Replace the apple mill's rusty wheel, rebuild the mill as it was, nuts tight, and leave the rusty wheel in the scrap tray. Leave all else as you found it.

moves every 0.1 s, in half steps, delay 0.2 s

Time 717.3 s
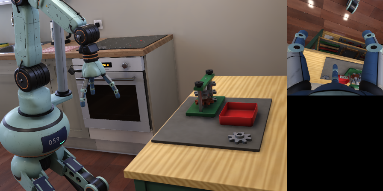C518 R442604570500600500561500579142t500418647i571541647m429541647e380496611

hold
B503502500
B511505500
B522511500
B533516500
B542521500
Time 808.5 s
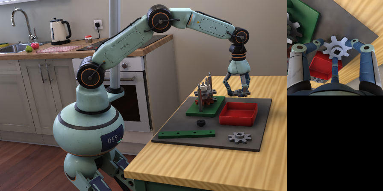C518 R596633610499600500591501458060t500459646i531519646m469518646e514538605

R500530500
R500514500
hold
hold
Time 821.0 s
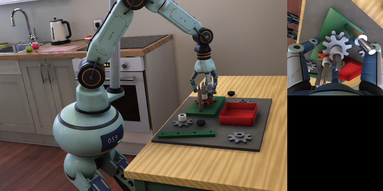C518 R559628619500600500591500458083t500450647i543525646m457525646e491513605

Rt500505500i496497500m504498500
hold
Rt500505500i496498500m504498500
Rt500505500i496498500m504498500
Rt500505500i496498500m504498500
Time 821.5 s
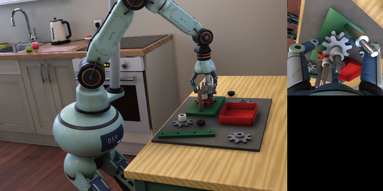C518 R559628619500600500591500458077t500454647i541523646m460523646e491513605

Rt500505500i496498500m504498500
Rt500500499i496498500m504498500
Rt500499499i496498500m504498500
Rt500499500i496498500m504498500
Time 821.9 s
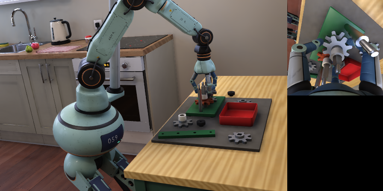C518 R559628619500600500591500458068t500458647i536521646m464521646e491513605

Ri496498500m504498500
Ri496498500m504497500
Ri500500501m504497500
Rt500504499i497498499m504498499
Rt500508498i491495497m509496497
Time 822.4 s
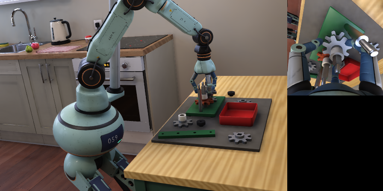C518 R559628619500600500591500458063t500456647i532519647m468519647e491513605

Rt500513497i485492495m514493495
Rt500512498
R500496500i486492496m513492496
R500484500
R500470500
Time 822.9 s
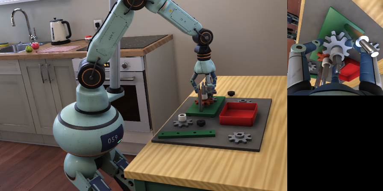C518 R559628619500600500591500458060t500458646i531518646m470518646e491513605

R500456500
R500442500
R500436500
R500436500
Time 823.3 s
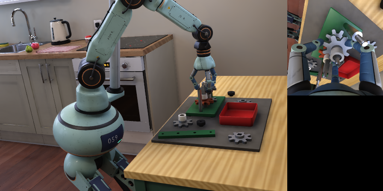C518 R559622619500600500591500458060t500458646i531518646m469518646e488511605

R500436500
R501438503
R509444525
R520456549
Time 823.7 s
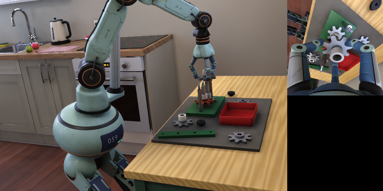C518 R559609619500600500591500458059t500458646i531518646m469518646e482507604

R530474575
R535492588
R537502592
R537508592
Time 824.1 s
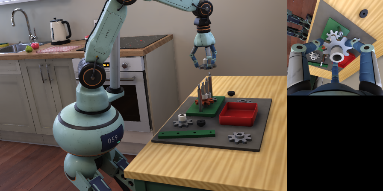C518 R563599629500600500591500458059t500458646i531518646m469518646e484508608

R532532579
R527562564
R520582549
R515590539
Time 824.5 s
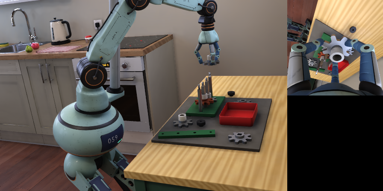C518 R571602648500600500591500458059t500458646i531518646m469518646e493515617

R514594533
R512592532
R512592529
R509586523
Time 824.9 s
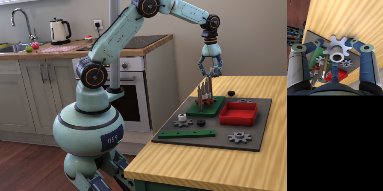C518 R575621657499600500591500458059t500458646i531518646m469518646e502524624

R506574513
R503560507
R502542501i487491496m513493496
R500524500
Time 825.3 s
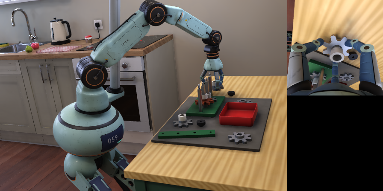C518 R577640662499600500591500458059t500458646i531518646m469518646e509534629

R500508500
hold
hold
Rt500505499i493496498m506496498
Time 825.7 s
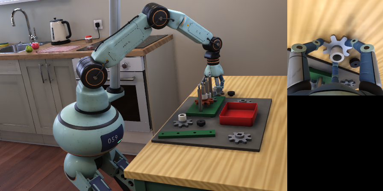C518 R577646662500600500591500458059t500458646i531518646m470518646e511537630

R500500500500502500500t500501500i499500500m501500500
Rt500498500i502501500m498501500
R500498500t500496500i503502500m497502500
R500488500t500490500i511506500m488507500
R500472500t500492500i512507500m487507500
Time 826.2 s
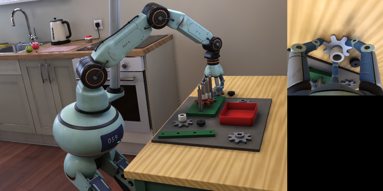C518 R577646662500600500591500458063t500456646i533519646m468519646e511537630

R500452500500498500500t500498500m491505500
R499432497i503502500m497501500
R495420489
R492412480
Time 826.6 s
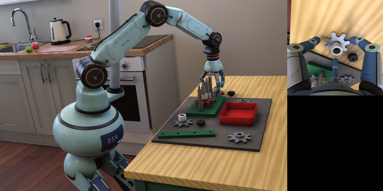C518 R577638662500600500591500458085t500449647i544525646m457525646e509534629

R488406468
R484402458
R480404453
R479408448
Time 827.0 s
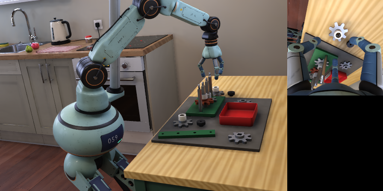C518 R575618657500600500591500458084t500450647i543525646m457525646e502525625

R474432430
R468460411
R461484402
R459496399
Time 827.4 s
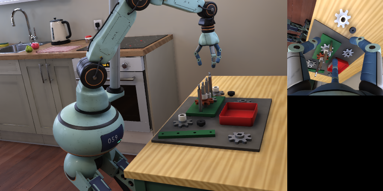C518 R570602644500600500591500458084t500450647i543525646m457525646e492514616

R460500397
R461500400
R463504401
R466506410
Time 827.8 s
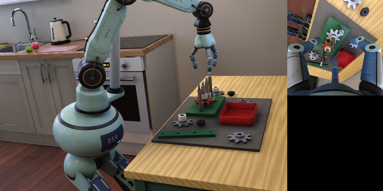C518 R561600621500600501591500458084t500450647i543525646m457525646e482507606

R475512436
R487516462
R494514484
hold
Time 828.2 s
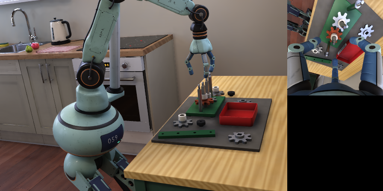C518 R554602605500600501591500458084t500450647i543525646m457525646e475503600

R500500500
hold
R500502500t500505500i496497500m504498500
R500512500
R500524500t500505500i496497500m504498500
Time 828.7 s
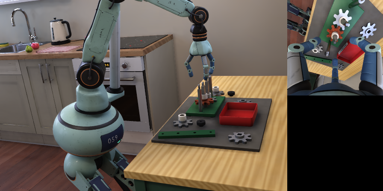C518 R554603604500600500591500458084t500451647i543525646m457525646e475503599

R502542501t500505500i496498500m504498500
R502556501t500505500i496498500m504498500
R500562500t500505500i496498500m504498500
R500562500t500505500i496498500m504498500
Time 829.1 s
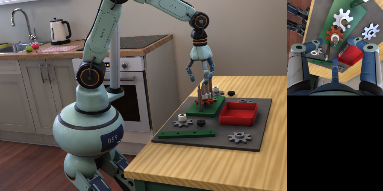C518 R554610604500600500591500458072t500457647i538522646m462522646e477505599

R500558500t500505500i496498500m504498500
R500550500t500505500i496498500m504498500
R500536500t500505500i496498500m504497500
R500522500t500505500i496498500m504497500
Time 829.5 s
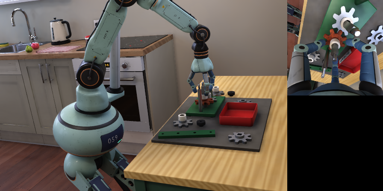C518 R554623604500600500591500458061t500464647i534520647m466520646e483508599

Rt500505500i496498500m504497500
R500502500t500505500i496498500m504498500
Rt500505500i496497500m504498500
Rt500505500i496497500m504498500
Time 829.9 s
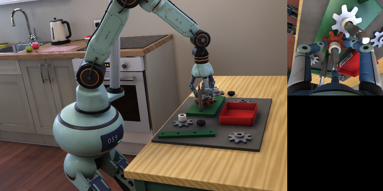C518 R554627604500600500591500458049t500470647i529517647m471517646e486510599

Rt500505500i496498500m504498500
Rt500505500i496498500m504498500
Rt500505500i496498500m504498500
Rt500500499i496498500m504498500
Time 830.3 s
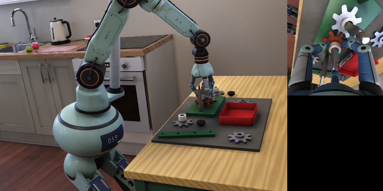C518 R554627604500600500591500458038t500476647i525514647m475514646e486510599

R500500500t500499499i496498500m504498500
Rt500499500i496498500m504498500
Ri496497500m504498500
Ri500499500m504497500
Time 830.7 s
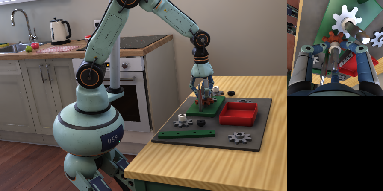C518 R554627604500600500591500458032t500476646i520512647m480512646e486510599

Rt500504498i496498498m504498498
R500498500t500508497i491496496m508496496
R500488500i490496496
R500472500i491495496
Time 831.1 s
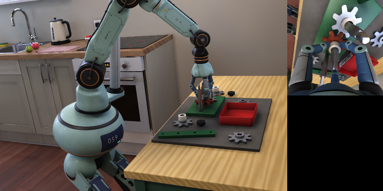C518 R554627604500600500591500458029t500477646i520511647m482511647e486510599

R500456500
R500444500
R500440500
R500438500
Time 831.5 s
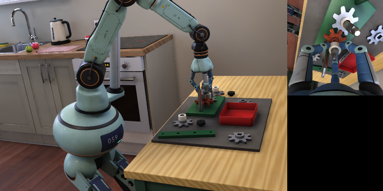C518 R554620604500600500591500458028t500478646i519511646m482511646e483508599

R499438502
R501438496
R505444474
R513454448
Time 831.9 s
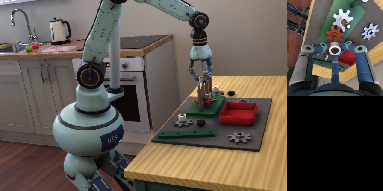C518 R554607604500600500591500458028t500478646i519511646m482511646e477504599

R519474424
R521492406
R523508400
R523518400m508495496
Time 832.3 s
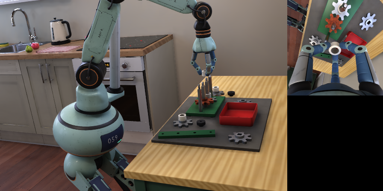C518 R557598591500600500591500458028t500478646i519511646m482511646e475504597

R521532406i491494496m509495496
R521544411t500508497i489493495m510494495
R521552411t500509496i488493494m511494494
R521554413
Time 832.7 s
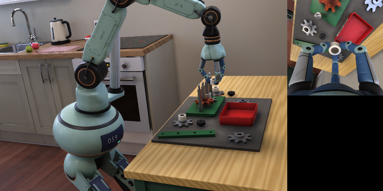C518 R561603570499600501591501458028t500477646i519511646m482511646e482509591

R521552413m511494495
R520552415m510494495
R520554412
R520552412
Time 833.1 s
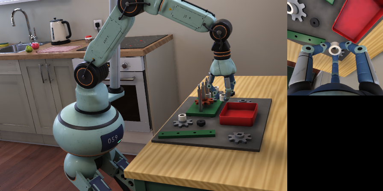C518 R565615551499600501591501458027t500478646i518511646m482511646e490517582

R519550417
R518546426
R512536446
R509524465
